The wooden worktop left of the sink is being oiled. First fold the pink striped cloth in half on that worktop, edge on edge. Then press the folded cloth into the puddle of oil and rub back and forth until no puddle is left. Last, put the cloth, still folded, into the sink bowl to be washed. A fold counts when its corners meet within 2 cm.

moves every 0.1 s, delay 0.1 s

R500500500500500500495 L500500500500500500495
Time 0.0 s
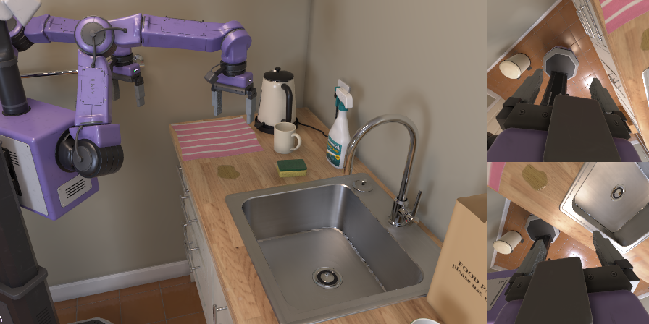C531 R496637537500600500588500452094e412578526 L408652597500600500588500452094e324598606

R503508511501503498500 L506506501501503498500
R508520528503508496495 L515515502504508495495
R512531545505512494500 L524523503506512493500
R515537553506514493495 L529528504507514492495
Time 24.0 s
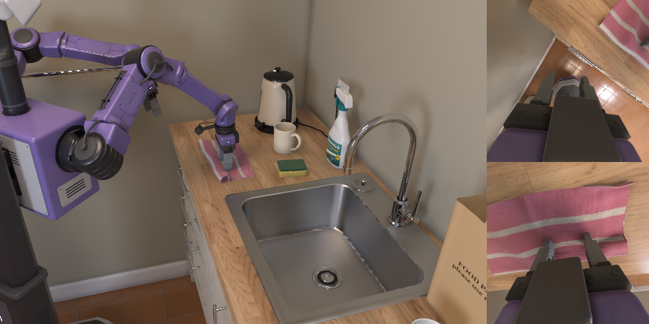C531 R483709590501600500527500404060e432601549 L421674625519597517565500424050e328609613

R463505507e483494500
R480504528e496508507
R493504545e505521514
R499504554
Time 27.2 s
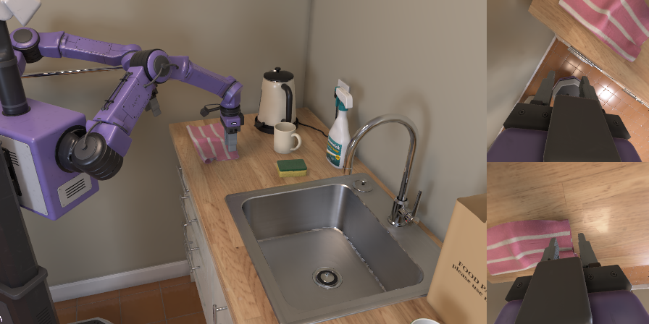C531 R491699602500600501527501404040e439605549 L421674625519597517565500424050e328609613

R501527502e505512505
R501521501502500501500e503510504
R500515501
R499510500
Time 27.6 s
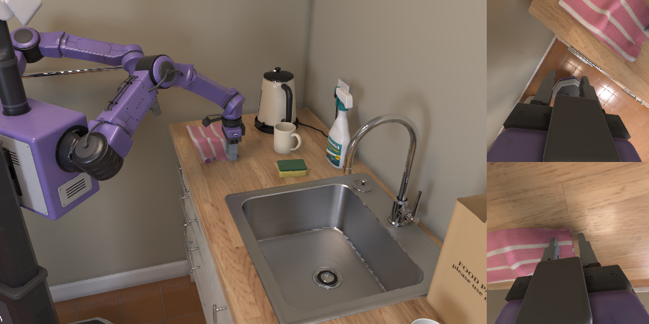C531 R492708603498600504527505404040e441609550 L422674625519597517565500424050e328609613

hold
hold
R500502500500500500460
hold
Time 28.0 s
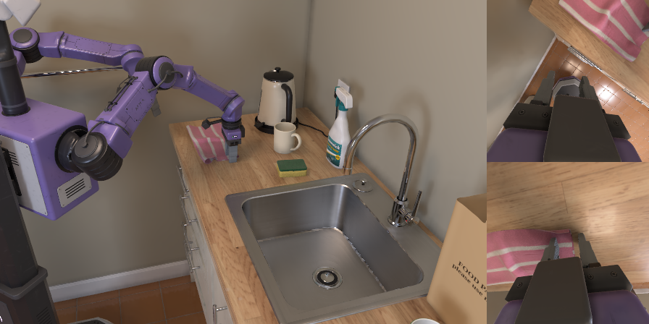C531 R492710603499600505527505404026e442610551 L421674625519597517565500424050e328609613

R500502500
hold
hold
hold
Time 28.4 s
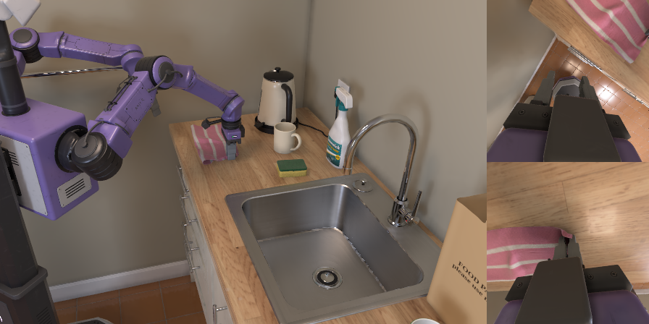C531 R492709603499600505527505404007e442610551 L421674625519597517565500424050e328609613

R500490499
R501475498
R502457494
R503444489499500500500
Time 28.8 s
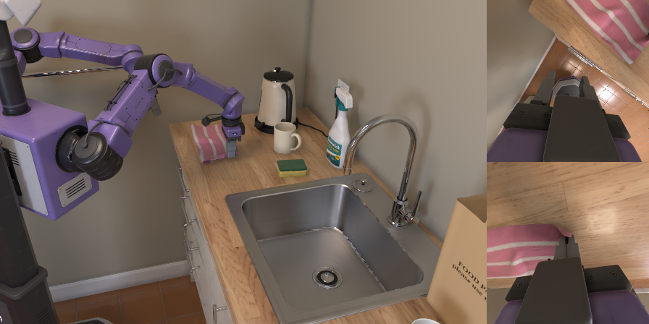C531 R492703603498600505527505404005e441606549 L422674625519597517565500424050e328609613

R504434483
R505428480498500499500
R506426479
R506425479
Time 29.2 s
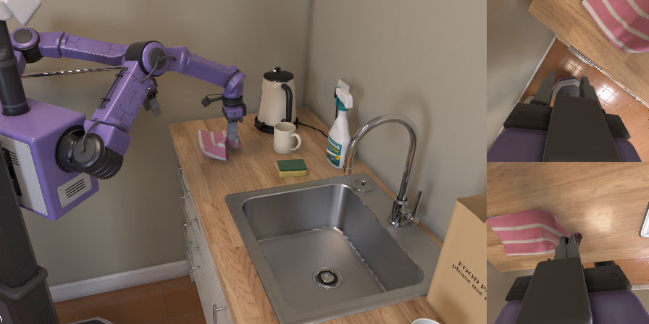C531 R494680597499600504527504404005e437594541 L421674625519597517565500424050e328609613

R506425479498500500500e491476477
R507425478498499500500
R509429477
R512435474498500500500
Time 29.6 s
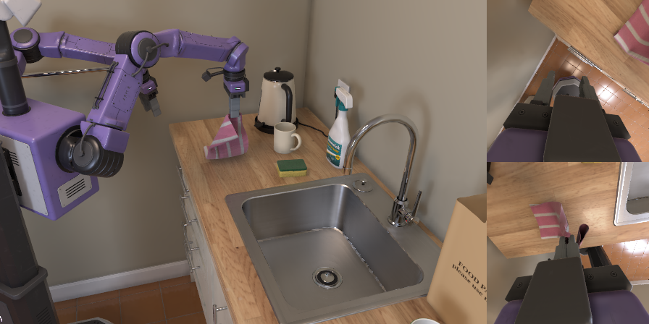C531 R496656590500600502527502404005e434587533 L421674625519597517565500424050e328609613

R517444471498500500500
R521452467
R527462464
R531471460499500500500
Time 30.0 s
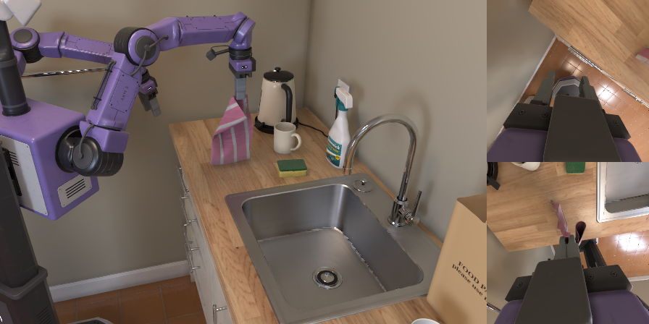C531 R501640581500600501527501404005e436584527 L421674625519597517565500424050e328609613

R536481456
R540489453
R543495451
R546498449
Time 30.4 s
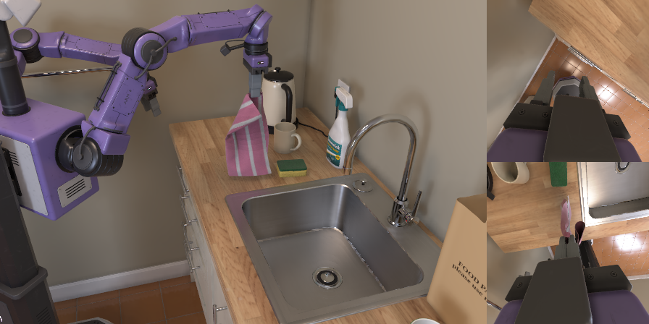C531 R515634564500600501527501404005e444584519 L421674625519597517565500424050e328609613

R546500448
R546501449
R543502451
R540503456
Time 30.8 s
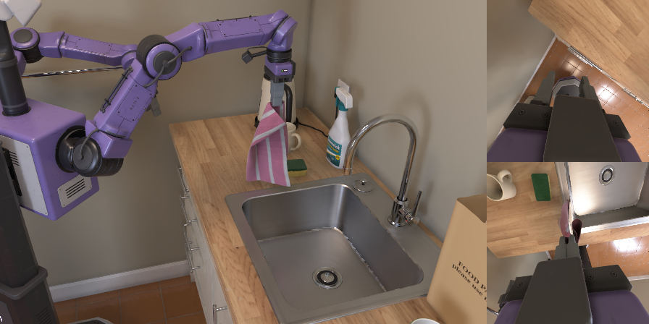C531 R530634547499600501527501404005e454588512 L421674625519597517565500424050e328609613

R534505462
R528507469
R523508474
R520508477
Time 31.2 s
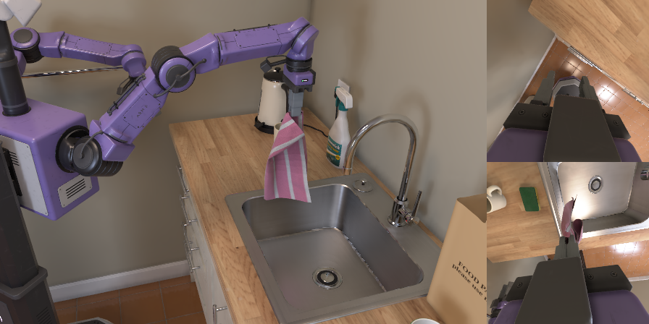C531 R540636535499600500527501404005e462593508 L422674625519597517565500424050e328609613

R513506484
hold
R502501498
hold
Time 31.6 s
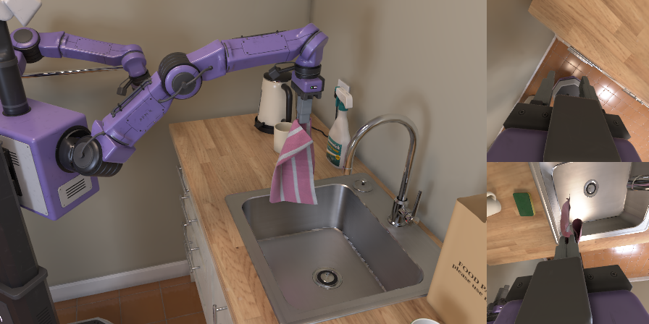C531 R543637531500600500527500404005e464595507 L422674625519597517565500424050e328609613

hold
hold
hold
hold
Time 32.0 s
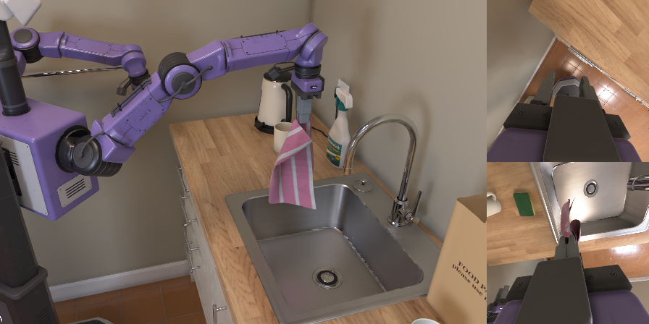C531 R543637531500600500527500404005e464595507 L421674625519597517565500424050e328609613

hold
R499500501
hold
hold
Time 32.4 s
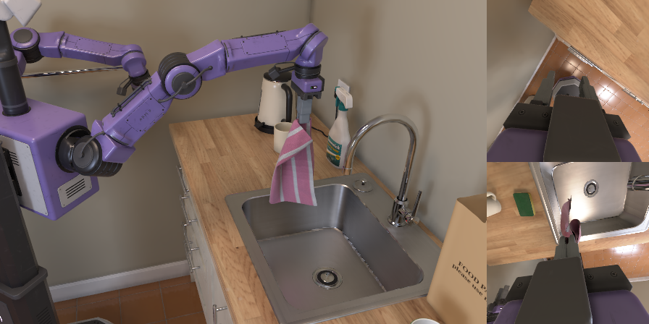C531 R543637532500600500527500404005e464595507 L421674625519597517565500424050e328609613

hold
hold
hold
hold
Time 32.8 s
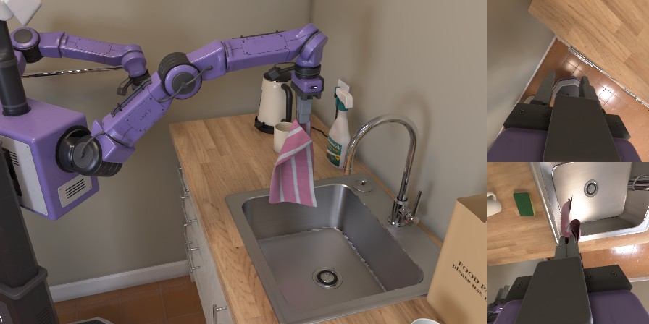C531 R543638532500600500527500404005e464595507 L421674625519597517565500424050e328609613

hold
hold
R500503500
R500520500
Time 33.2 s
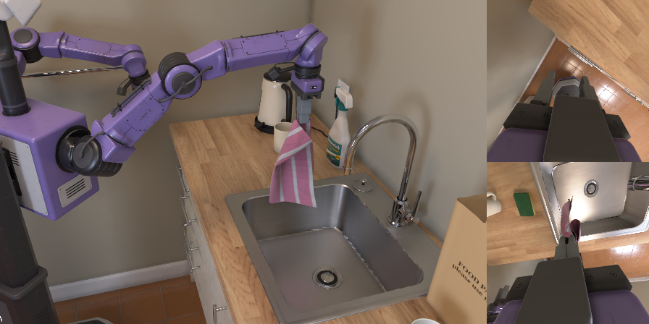C531 R543638532500600500527500404005e464595507 L421674625519597517565500424050e328609613

R500540501
R499556501
R499562502e498499507
R499564502
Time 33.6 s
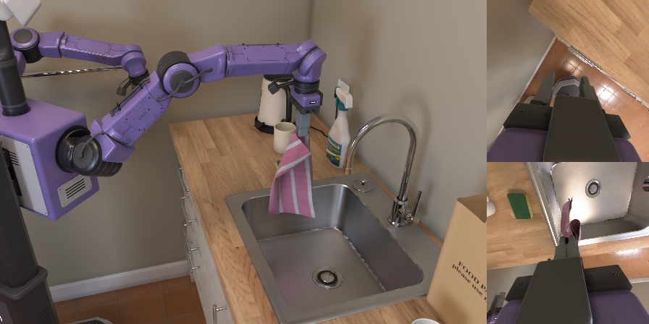C531 R543653532499600500527500404005e463595508 L421674625519597517565500424050e328609613

R499564501
R499564500
R500562498
R502560492
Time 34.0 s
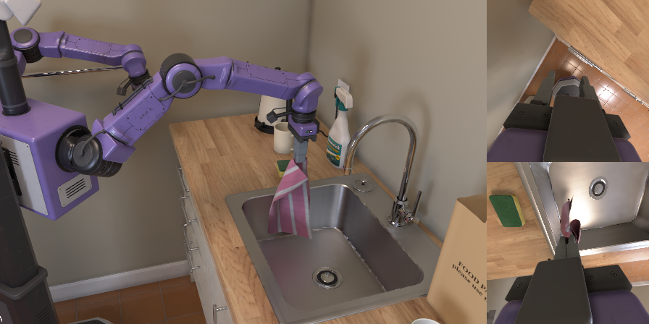C531 R543675532500600500527500404005e465598510 L421674625519597517565500424050e328609613

R505557485
R508552474
R511548466
R513546460
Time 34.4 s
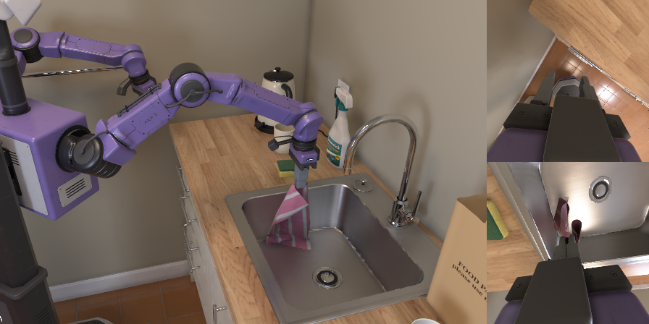C531 R545691527499600500527500404005e469602510 L421674625519597517565500424050e328609613

R514545458
R514545457
R515545456
R515544456499500498500
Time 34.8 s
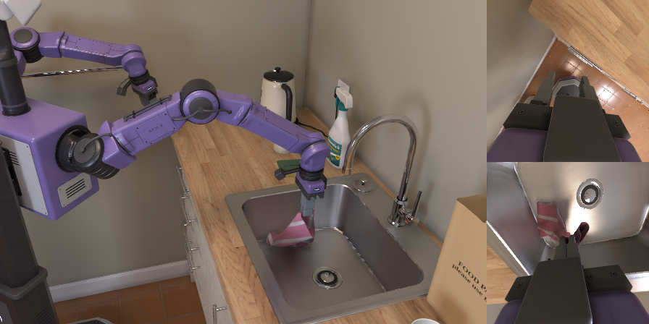C531 R550708511499600500527500404005e477613503 L421674625519597517565500424050e328609613

R516543456499500497500
R516540456499500496500
R517539455499500495500
R518537455499500493500
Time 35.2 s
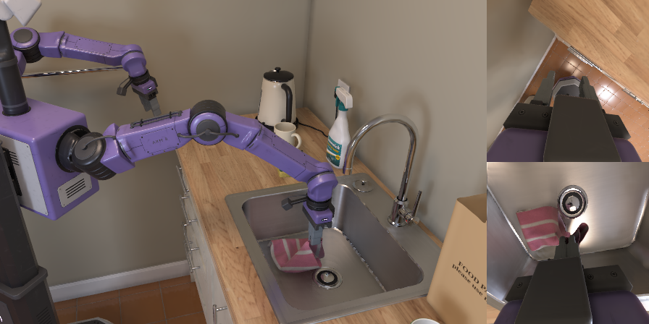C531 R555721498502600499527499404005e481622498 L421674625519597517565500424050e328609613

R519536455499500491500
R520534455499500490500
R520534456498500489500
R520533456498500489500
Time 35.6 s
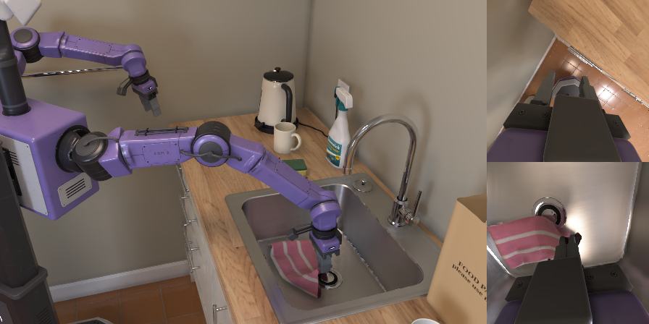C531 R561733483511599498527495404005e483633491 L421674625519597517565500424050e328609613

R519532458498500489500
R517528462498500490500
R515524467498500490500
R511519474498500491500
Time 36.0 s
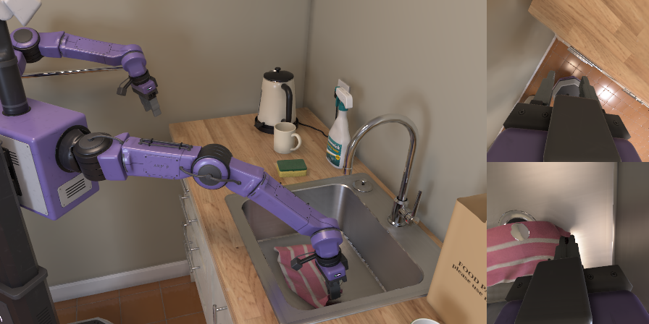C531 R567744468523597495526489404005e483648484 L422674625519597517565500424050e328609613

R507515481498500492500
R504510488
hold
hold
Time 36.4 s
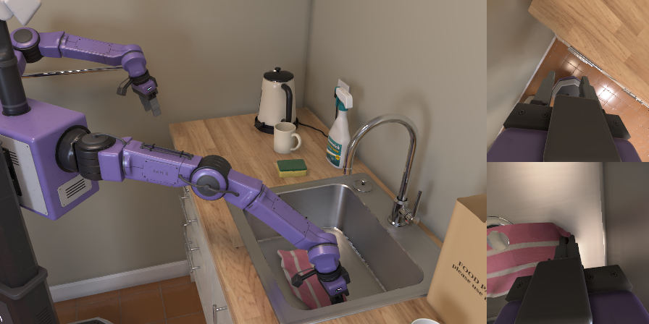C531 R569749463530595494526486404005e482652482 L421674625519597517565500424050e328609613

hold
hold
R500500501500500500525
hold
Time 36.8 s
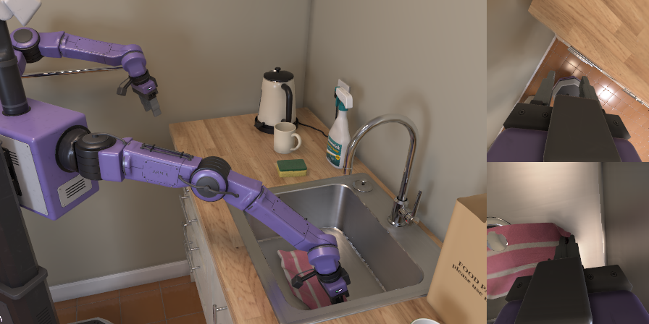C531 R569749463530595494526486404005e482652482 L421674625519597517565500424050e328609613

hold
R500499500
R500497500
R499485502e502481502
